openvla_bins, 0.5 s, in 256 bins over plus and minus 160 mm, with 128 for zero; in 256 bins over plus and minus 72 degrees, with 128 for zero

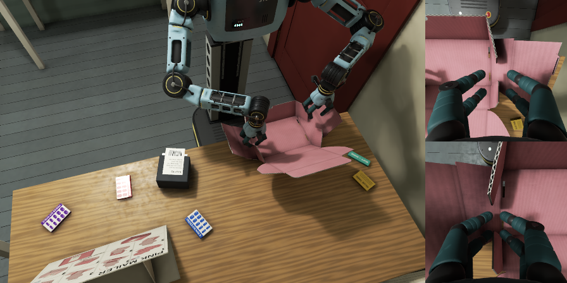R 161 -5 1252, 0 50 87, 96 -26 15, 11, tips 19 -13 131, 19 14 131, -19 14 131, -19 -14 131. L 417 -123 1244, -1 50 87, 95 -25 16, 34, tips 19 25 131, 19 -25 131, -19 -25 131, -19 25 131. Base. Camera 1140, 0 -50 -87

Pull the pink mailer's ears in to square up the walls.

132 129 131 128 128 128 0 128 133 128 128 123 128 128 123 128 128 133 128 128 128 128 128 128 128 78 128 128 128 128 128 128 128 128 128 128 128 128 128 128 128
